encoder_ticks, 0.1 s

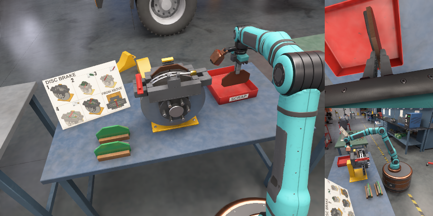R joints 11 19 86 0 74 -104, 831 -145 170, 0 0 -100, -100 -5 0, 8. Base. Camera -136 391 861, 74 -6 -67, -16 -98 -10
2170,2269,3032,2049,2890,867,8,0,0,2048

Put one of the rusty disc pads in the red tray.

2170,2269,3027,2050,2895,868,0,0,0,2048
